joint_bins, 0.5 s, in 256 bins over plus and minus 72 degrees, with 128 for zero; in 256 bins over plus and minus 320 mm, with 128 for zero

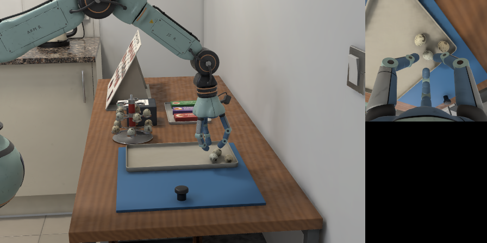R joints 23 52 69 1 47 83, 578 -266 67, 6 -7 -100, -29 -96 5, 34, tips 0 -25 146, 21 13 146, -22 12 147. Torso joints 290. Base. Camera -391 -1524 637, 54 79 -30, 82 -57 -1

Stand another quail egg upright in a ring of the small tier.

127 133 126 128 124 131 61 128 128 128 128 128 128 128 128 128 128 128 128 128
